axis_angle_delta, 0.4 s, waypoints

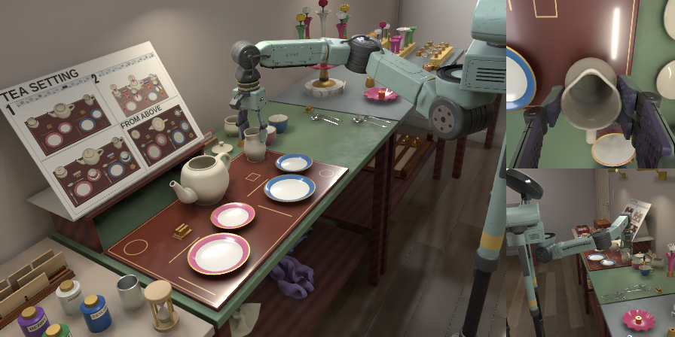R 781 86 92, 0 0 -100, 100 -8 0, 56. Base. Camera 120 1090 643, 49 -72 -49, -85 -51 -9

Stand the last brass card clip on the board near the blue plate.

position: 0.0 0.0 0.0; rotation: -0.79 0.25 0.56 0.1; gripper: 7.3
base: 0.0 0.0 0.0
